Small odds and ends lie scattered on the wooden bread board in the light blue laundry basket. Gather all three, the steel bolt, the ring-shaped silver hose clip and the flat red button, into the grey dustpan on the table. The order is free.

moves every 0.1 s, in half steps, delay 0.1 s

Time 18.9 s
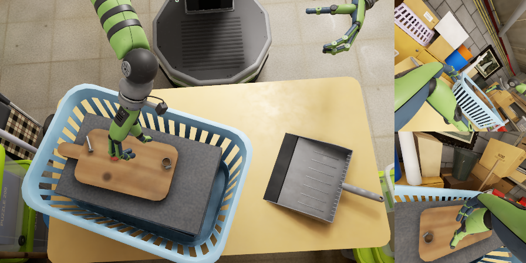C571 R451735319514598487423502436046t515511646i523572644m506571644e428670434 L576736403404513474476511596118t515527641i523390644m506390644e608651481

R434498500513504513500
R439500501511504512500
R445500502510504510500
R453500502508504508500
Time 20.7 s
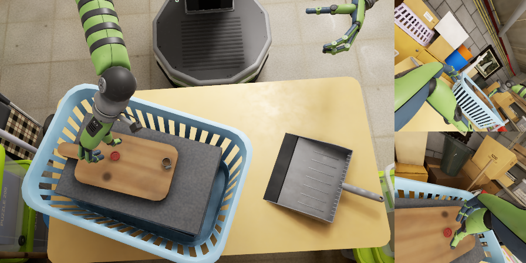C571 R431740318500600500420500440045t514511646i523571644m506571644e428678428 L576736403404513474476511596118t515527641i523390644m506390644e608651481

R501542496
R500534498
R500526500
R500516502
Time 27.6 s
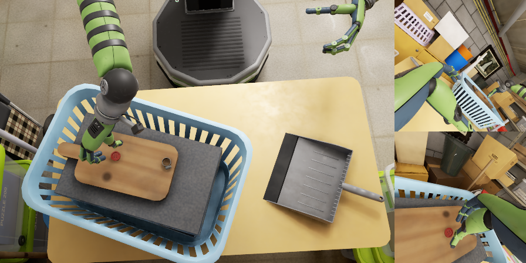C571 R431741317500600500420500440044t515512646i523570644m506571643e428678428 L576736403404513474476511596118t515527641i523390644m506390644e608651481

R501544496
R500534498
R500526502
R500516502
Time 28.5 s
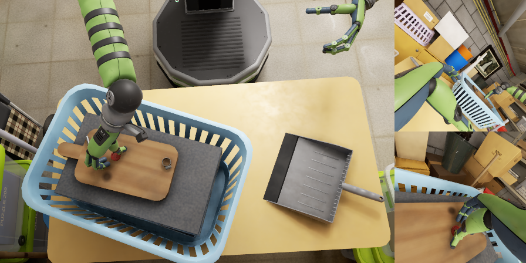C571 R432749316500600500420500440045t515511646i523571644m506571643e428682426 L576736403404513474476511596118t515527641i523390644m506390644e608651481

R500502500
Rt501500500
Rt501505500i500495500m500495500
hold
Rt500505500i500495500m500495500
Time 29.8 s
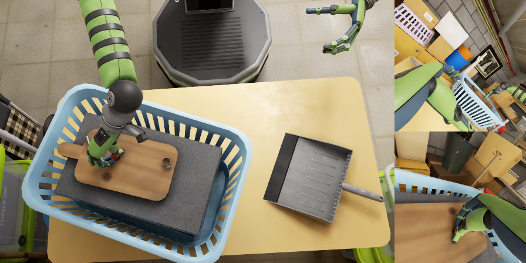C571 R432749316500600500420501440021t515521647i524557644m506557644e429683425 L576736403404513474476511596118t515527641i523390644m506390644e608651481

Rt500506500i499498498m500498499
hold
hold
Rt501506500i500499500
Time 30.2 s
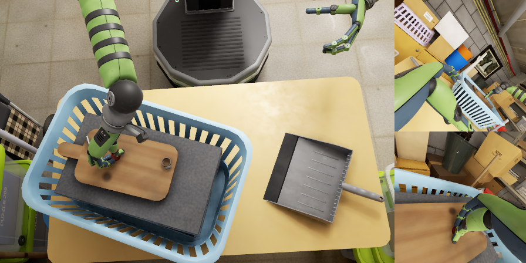C571 R432749316500600500420500440020t514522647i523555643m506558644e429683425 L576736403404513474476511596118t515527641i523390644m506390644e608651481

hold
hold
R497488503
R498470502
R505446503497498497500
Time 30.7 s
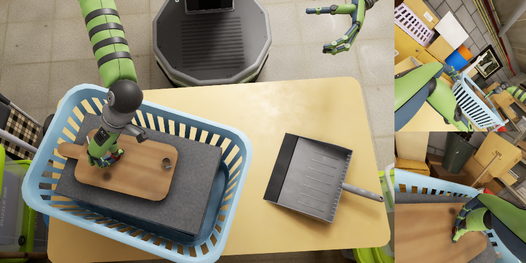C571 R432749316500600500420500440019t515523647i523556643m506558644e429683425 L576736403404513474476511596118t515527641i523390644m506390644e608651481

R517430504495498495500
R543428507490496490500
R574438508484494485500
R604458508481492480500
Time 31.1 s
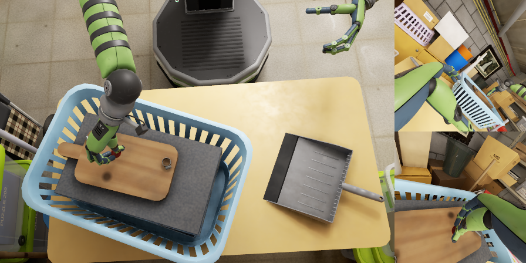C571 R437738316504600497421501439019t515523647i523556643m506559644e429679427 L576736403404513474476511596118t515527641i523390644m506390644e608651481

R621480510479490478500e517464523
R629496510478490476500
R634502511476490475500
R632502512476490473500
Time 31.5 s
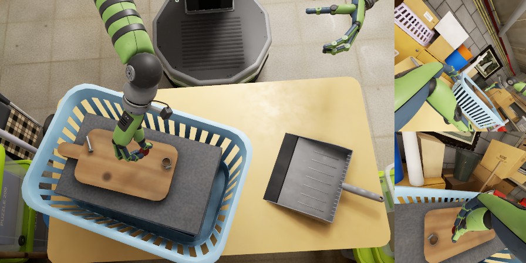C571 R458735316516598485425502434019t515523647i523556643m506559644e431673431 L576736403404513474476511596118t515527641i523390644m506390644e608652481

R634504511473490471500
R631504510473490471500
R633504509473490471500
R633504509475488471500
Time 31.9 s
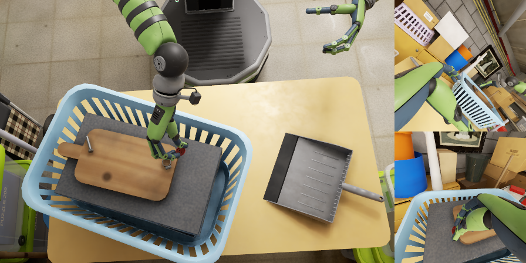C571 R481735316532590472429503430019t515523647i523556643m506559644e434669434 L576736403404513475476511596118t515527641i523390644m506390644e608651481

R633506509475488471500
R633506509476488473500
R631506510476490473500
R631510510476490473500
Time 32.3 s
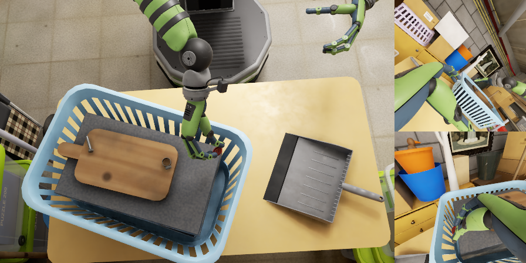C571 R505736316548579462434503425019t515523647i523556643m506559644e440668434 L576736403404513474476511596118t515527641i523390644m506390644e608651481

R633516509476490475500
R631526510476492477500
R629538510479492478500
R625552509484494481500
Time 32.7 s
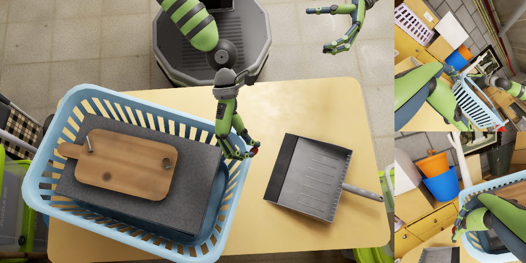C571 R528738316560566455439501421019t515523647i523556643m506559644e450671433 L576736403404513474476511596118t515527641i523390644m506390644e608651481

R619564509489496486500
R611576510
R603586510
R592596510
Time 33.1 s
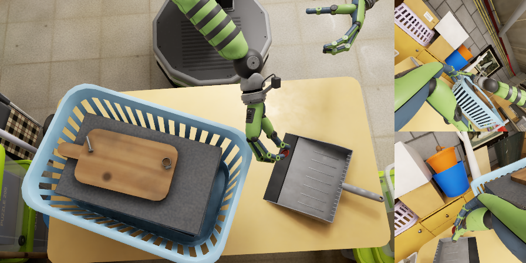C571 R548749317566559452441501419019t515523647i523556643m506559644e463680429 L577736403404513474476511596118t515527641i523390644m506390644e608651481

R584604510
R578610509
R574614510
R569618507
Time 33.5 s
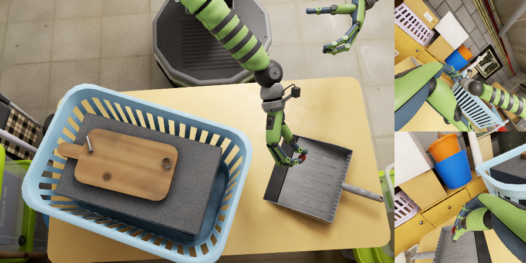C571 R563767318566558452441501419019t515523647i523556643m506559644e476695426 L577736403404513474476511596118t515527641i523390644m506390644e608651481

R561618505
R548614502
R534606497
R523592495
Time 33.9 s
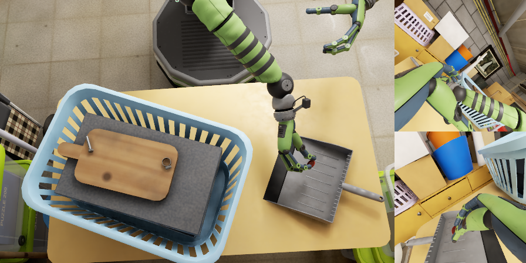C571 R573787318566559452441501419019t515523647i523556643m506559644e488714425 L577736403404513474476511596118t515527641i523390644m506390644e608651481

R515578495
R509560496
R503544497
R502524500
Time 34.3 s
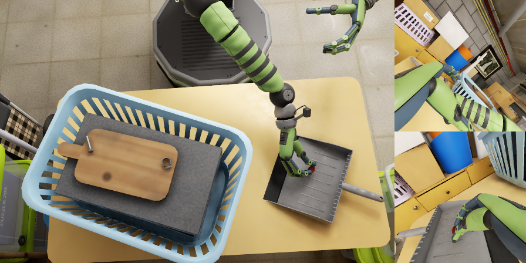C571 R576800317566558452441501419019t515523647i523556643m506559644e493729427 L576736403404513474476511596118t515527641i523390644m506390644e608651481

hold
hold
hold
Rt500503500m500498499
Rt500501500i500499500m500499500
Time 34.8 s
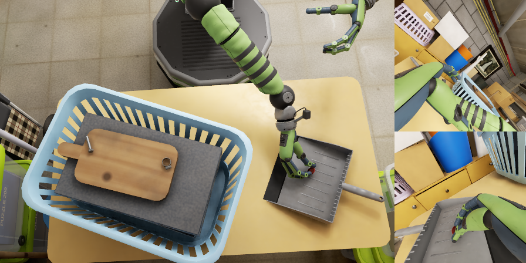C571 R577803317566558452441501419019t515523647i523556643m506559644e494734427 L577736403404513474476511596118t515527641i523390644m506390644e608651481

Rt500499500i500501500m500501500
Rt500498500i500502500m500501500
Rt500498500i500502500m500502500
Rt500497500i500503500m500503500
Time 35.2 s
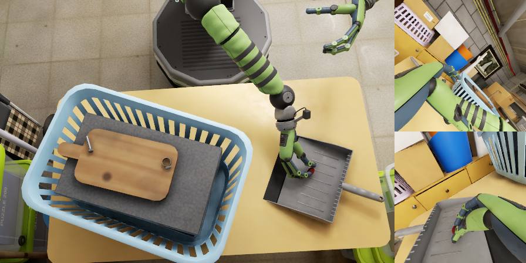C571 R577803317566558452441500419022t515522647i523557644m506560644e494734427 L577736403404513474476511596118t515527641i523390644m506390644e608651481

Rt500495500i500507500m500506499
Rm500504499
hold
hold
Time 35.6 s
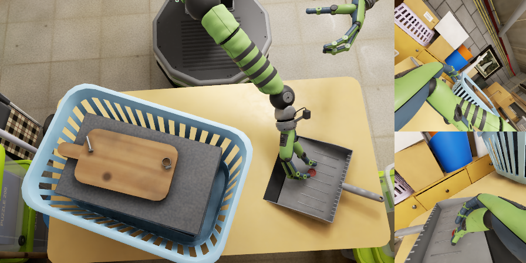C571 R577803317566558452441500419033t515517647i523564644m506565644e494734427 L577736403404513474476511596118t515527641i523390644m506390644e608651481

R496494501t500497500i500503500m500502500
R498476500t500493499i500507500m500507500
R496450501
R492418502
R486396503t500497500
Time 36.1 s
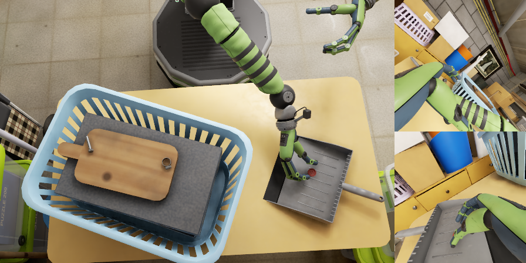C571 R577800316566558452441500419043t515513646i523570644m506571644e493731427 L577736403404513474476511596118t515527641i523390644m506390644e608651481

R472380502
R455374502
R438372499
R426374498
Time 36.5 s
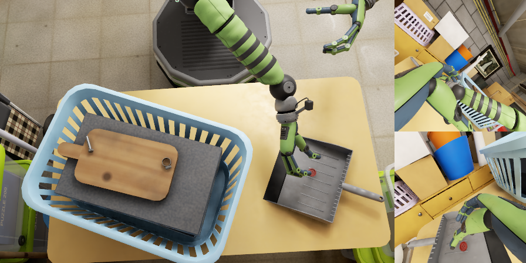C571 R573782316566558452441500420047t515510646i523571644m506572644e488714425 L577736403404513475476511596118t515527641i523390644m506390644e608651481

R421376497
R418378500
R414382499502500502500
R409386498505500505500
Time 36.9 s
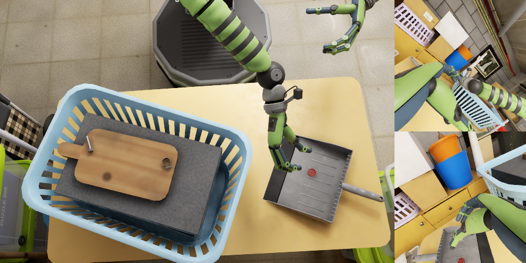C571 R561761316566558452441500420047t515510646i523571644m506572644e475694426 L576736403404513475476511596118t515527641i523390644m506390644e608651481

R401394495511502514500
R392402495517506521500
R384416495523508528500
R378430494527508531500
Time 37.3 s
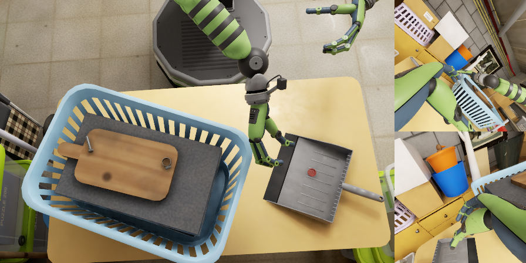C571 R545743315561564454439501421047t515510646i523571644m506572644e463680429 L576736403404513475476511596118t515527641i523390644m506390644e608651481

R372448494530508534500
R367464493533508536500
R365478493533508536500
R363488491533508536500
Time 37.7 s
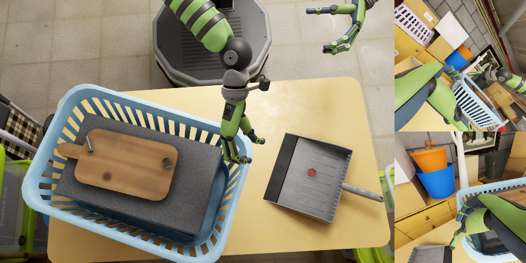C571 R523735315546581463435502424047t515510646i523571644m506572644e454675430 L576736403404513474476511596118t515527641i523390644m506390644e608652481

R363496491533508536500
R363498491531508536500
R363500491531508536500
R365500491528508535500
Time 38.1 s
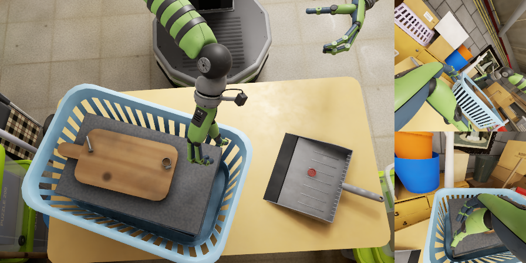C571 R499734314527594478431503428047t515510646i523571644m506572644e450678428 L576736403404513474476511596118t515527641i523390644m506390644e608652481

R371502492527508531500
R381502491523508528500
R403500495517506523500
R428500498512504516500
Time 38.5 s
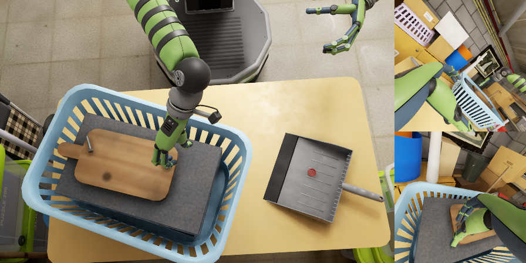C571 R476735314509599493427502432047t515510646i523571644m506572644e450684424 L576736403404513474476511596118t515527641i523390644m506390644e608651481

R451500501508502510500
R467498501
R482498500503500503500
hold
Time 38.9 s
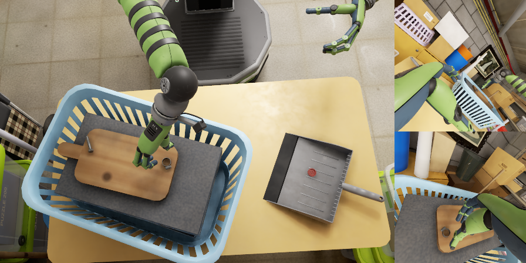C571 R466735314501600500426500433047t515510646i523571644m506572644e450688422 L576736403404513474476511596118t515527641i523390644m506390644e608651481

hold
hold
hold
R502516498500498500500t500502500i500499500m500499500
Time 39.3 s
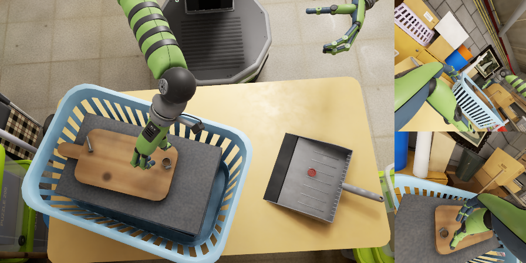C571 R465735314500600500426500433047t515510646i523571644m506572644e450688422 L576736403404513474476511596118t515527641i523390644m506390644e608651481

R504532491500496500500t500505501i499497500m500498500
R508548488500494500500t500501500i500499500m500499500
R508548488498494500500
R505546493498494500500i500501500
